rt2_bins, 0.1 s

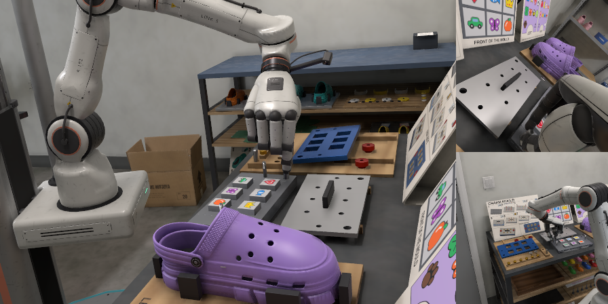R 566 -212 860, -4 -6 -100, -17 -98 6, 0, tips 22 51 177, 23 80 178, 9 62 96, -14 59 86, -30 57 78. Base. Camera 481 -1199 1224, -3 95 -31, 99 0 -11

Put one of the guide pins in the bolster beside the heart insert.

0 128 128 128 128 128 128 254 129 127 128 128 130 128 128 128 128 128 128 128 128 128 128 128 128 128
